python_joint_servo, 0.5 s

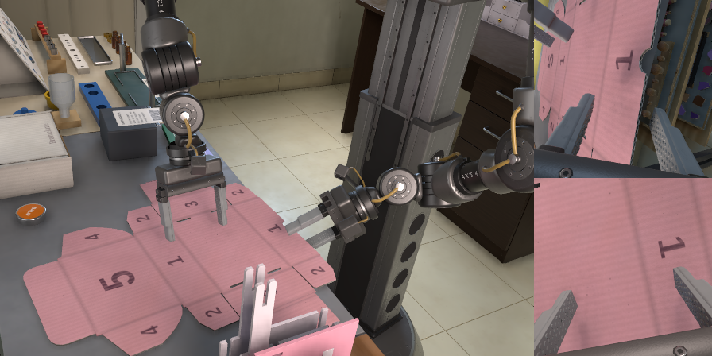R joints 65 5 -122 70 -31 -6 72, 477 -2 39, 4 34 -94, 99 -12 0, 96. L joints 16 27 -113 86 61 -25 -42, 313 102 10, 74 -41 -53, -54 11 -84, 56. Torso joints 898. Base. Camera 962 666 668, -59 -61 -53, -76 65 10
right.servo_j([1.140, 0.086, -2.137, 1.219, -0.537, -0.112, 1.249])
right.gripper.move(0.096)
left.servo_j([0.275, 0.473, -1.973, 1.503, 1.065, -0.432, -0.729])
left.gripper.move(0.056)
torso.move(0.898)
base.move(0.000, 0.000, 0.000)

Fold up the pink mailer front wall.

right.servo_j([1.079, 0.057, -2.149, 1.100, -0.503, -0.072, 1.197])
left.servo_j([0.303, 0.486, -1.960, 1.514, 0.994, -0.431, -0.638])
